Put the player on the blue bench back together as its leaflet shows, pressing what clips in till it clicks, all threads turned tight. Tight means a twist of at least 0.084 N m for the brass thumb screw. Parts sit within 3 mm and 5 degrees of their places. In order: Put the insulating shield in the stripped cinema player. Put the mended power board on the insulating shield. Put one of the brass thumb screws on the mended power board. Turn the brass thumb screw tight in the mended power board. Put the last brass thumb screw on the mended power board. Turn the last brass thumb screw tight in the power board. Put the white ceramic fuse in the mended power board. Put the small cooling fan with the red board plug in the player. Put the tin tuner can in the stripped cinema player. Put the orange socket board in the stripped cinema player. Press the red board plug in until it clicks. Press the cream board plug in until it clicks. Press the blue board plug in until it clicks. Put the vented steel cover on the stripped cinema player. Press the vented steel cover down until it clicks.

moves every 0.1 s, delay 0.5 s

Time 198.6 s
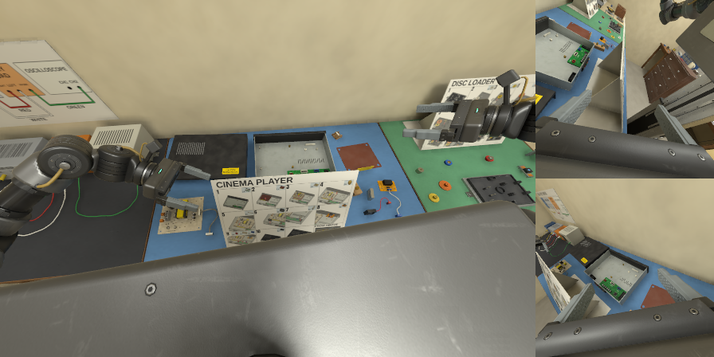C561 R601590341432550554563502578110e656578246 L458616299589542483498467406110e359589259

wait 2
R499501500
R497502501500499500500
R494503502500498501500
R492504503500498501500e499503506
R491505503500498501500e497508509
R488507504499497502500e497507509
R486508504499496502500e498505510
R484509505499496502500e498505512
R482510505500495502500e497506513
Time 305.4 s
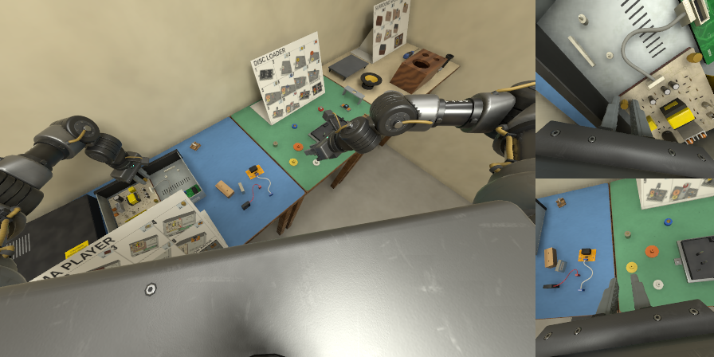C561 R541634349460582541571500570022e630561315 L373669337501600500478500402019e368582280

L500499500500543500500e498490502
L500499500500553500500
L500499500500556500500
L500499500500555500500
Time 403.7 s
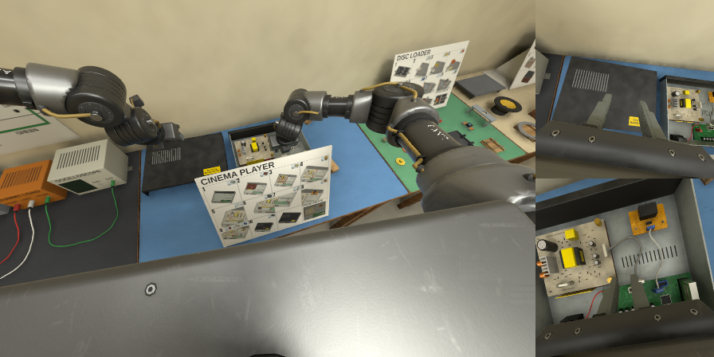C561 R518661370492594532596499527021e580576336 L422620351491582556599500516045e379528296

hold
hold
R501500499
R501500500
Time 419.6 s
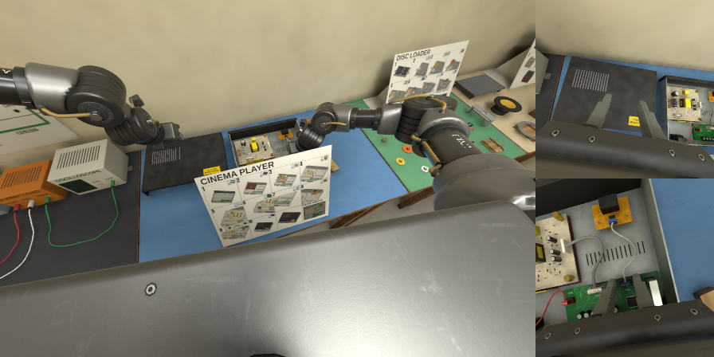C561 R534667370490592538596500527029e597579330 L422619351491582557599500516045e379528297

R465482509502501501500 L455517482500498500467e458528460
R452490512503501500500 L451522487e461528458
R446496514504501500500 L452525493500499500500
R444498513504501501500 L454527498500498500500
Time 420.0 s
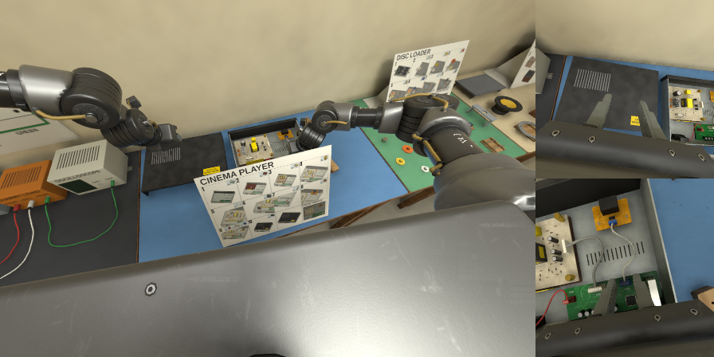C561 R534664370489592537596500527029e597579330 L418620349490582556599500516040e376528295

R445498510504501501500 L456528502
R444497507504501501500 L457530505501499500500
R443497504505501501500 L459532508501499500500e489525481
R442497500505501502500 L460534510
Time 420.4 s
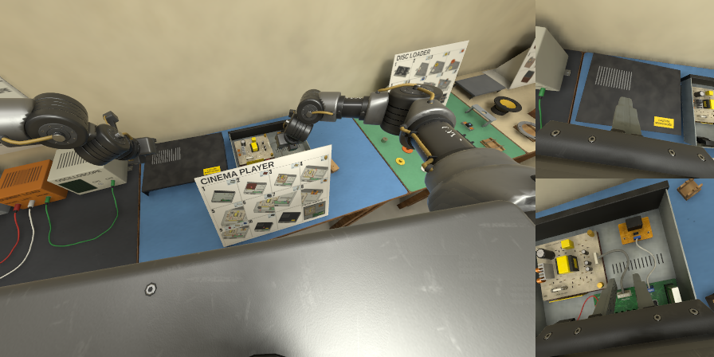C561 R519658374489591541597500526029e588576335 L400628343489582556598500519000e361538280

R442498496505501502500 L461534512500499500500
R445498492505501501500 L468529513
R446498488505501501500 L475523512500499500500
R454497486505501501500 L486513507
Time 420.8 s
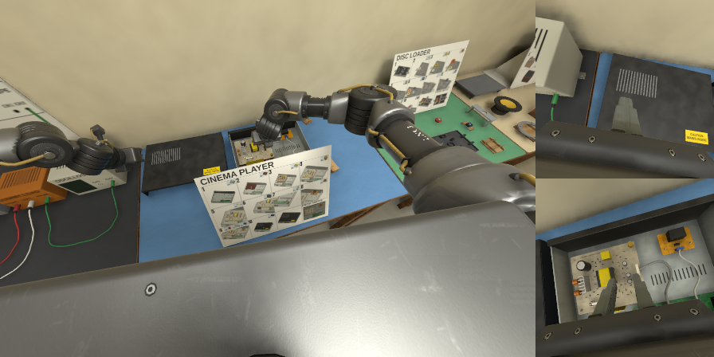C561 R495657378489588546597500525029e565577337 L382640344488582556598500521000e352548267

R463497486505500501500
R478498491503500501500
hold
R501500500
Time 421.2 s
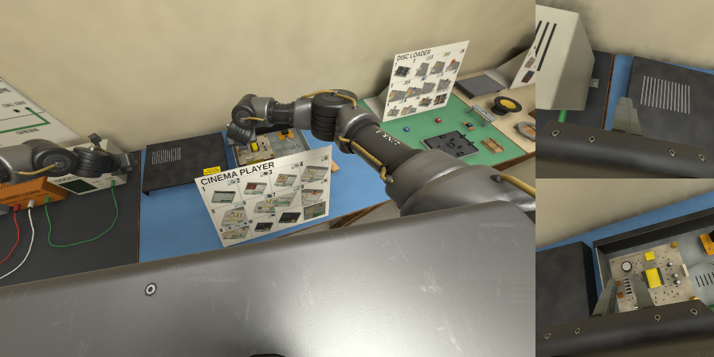C561 R472656376488585552597500523029e543578333 L367654349487582555598501522000e352556265

hold
hold
hold
hold
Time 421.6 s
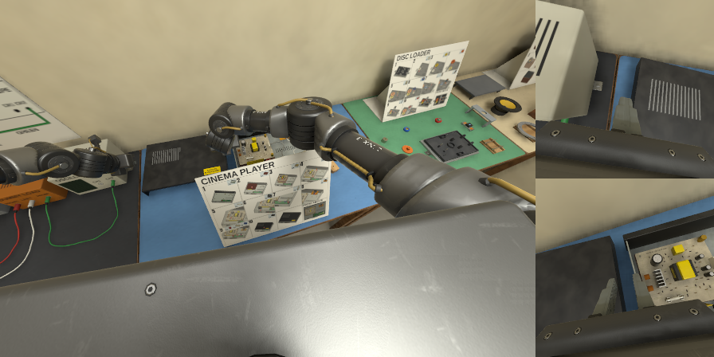C561 R459656372487582556597500523029e528579328 L364656350487582556597500523000e353559267

hold
L501500499
hold
hold
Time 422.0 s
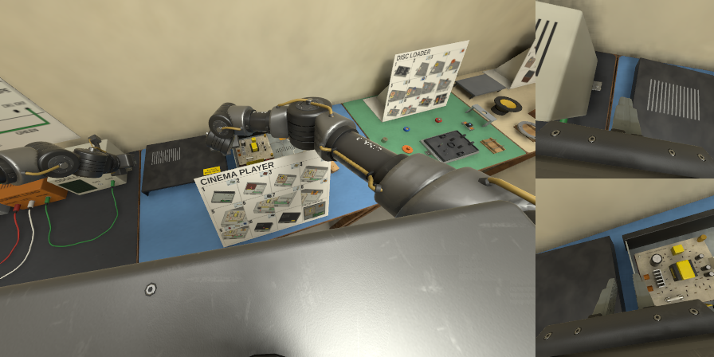C561 R458656372487582556597500523029e528579327 L364656350487582555597500523000e353559266

L500500500
hold
R500500500500500500471
hold
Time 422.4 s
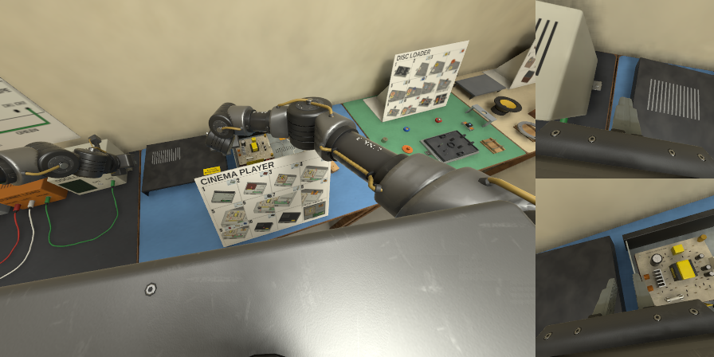C561 R458656372487582556597500523029e528579327 L364656350487582555597500523000e353559266

hold
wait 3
R500505500 L501506500
R499516501 L502516500501500499500
R498524501 L503524501
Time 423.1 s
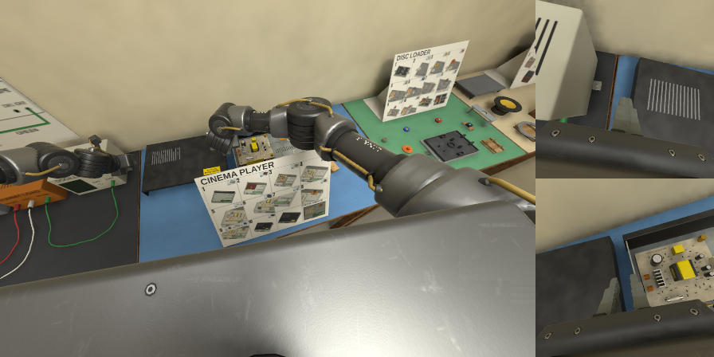C561 R458656372487582556597500523013e528579327 L364656350487582555597500523000e353559266

R498525500 L502524501
R499519499 L502519500
R499513499 L503513499
R498506499 L503506500
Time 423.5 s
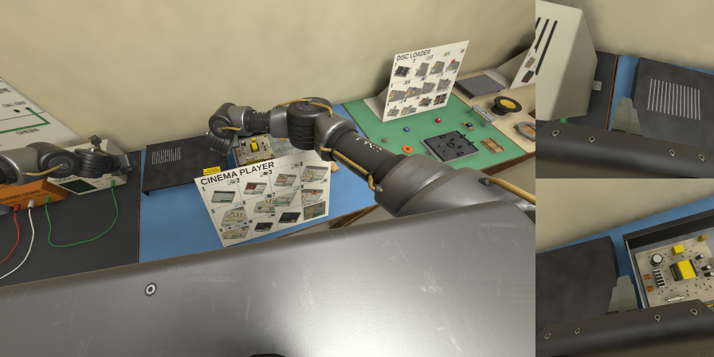C561 R458656372487582556597500523000e527580327 L364656350487582556597500523000e353559267

R499502499
hold
L500500500
hold
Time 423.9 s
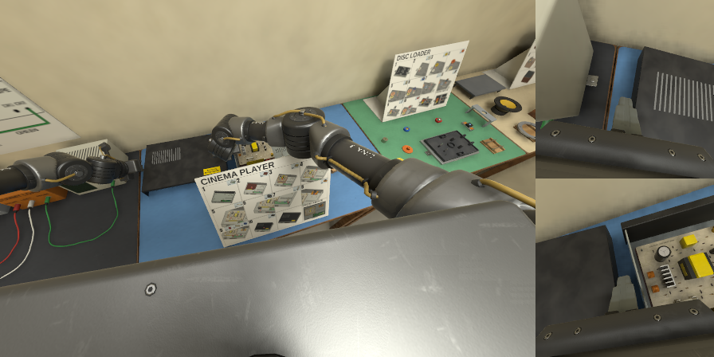C561 R458666372487582556597500523000e525585324 L365666350488582556597499523000e355565269

hold
hold
L501499500
hold
hold
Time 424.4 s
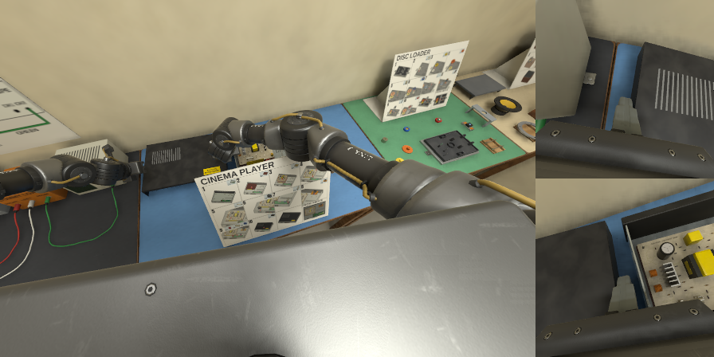C561 R457668372487582556597500523000e524585323 L366668350488582556597499523000e356566270

hold
R498500499 L502500501
R496500499500499500500 L504500501500499501500
R495500498 L505499501
R496500498 L505499501
R496500498 L505499501
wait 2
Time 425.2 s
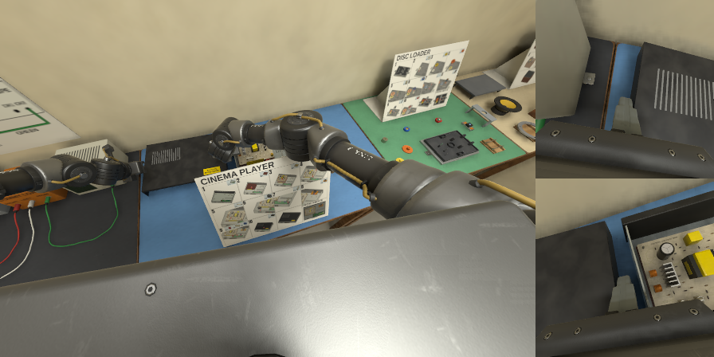C561 R457668372487582556597500523000e524585323 L366668351488582556597499523000e356566270

L505500502500501499500
hold
hold
R496493498 L505493502
